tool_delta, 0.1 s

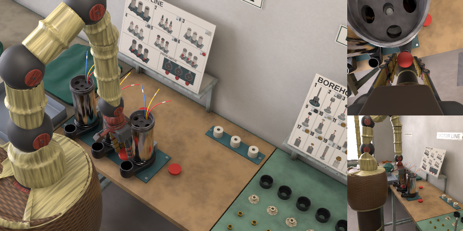R -127 1436 1143, 12 99 10, 67 0 -75, 50. Base. Camera 1594, 3 73 68, 100 -4 0

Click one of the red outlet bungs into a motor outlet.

R498501512500500500490
